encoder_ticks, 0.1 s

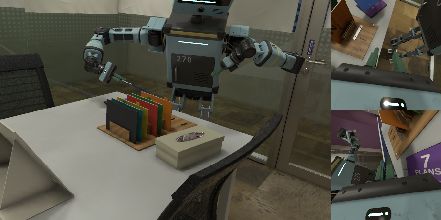R joints 88 87 -86 103 -18 65 -43, 391 -332 170, 4 95 -32, 40 -31 -86, 3. L joints 94 64 -59 128 -59 73 -49, 349 155 262, -23 -67 -71, -94 33 -1, 39. Torso joints 406. Base. Camera 1844 225 576, -92 -20 -34, -23 97 7
3047,3035,1067,3214,1846,2785,1563,3,3118,2777,1373,3502,1382,2882,1487,39,406,0,0,2048

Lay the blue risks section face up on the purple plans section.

2998,3033,1042,3134,1919,2869,1530,0,3118,2776,1373,3501,1382,2882,1487,39,406,0,0,2048
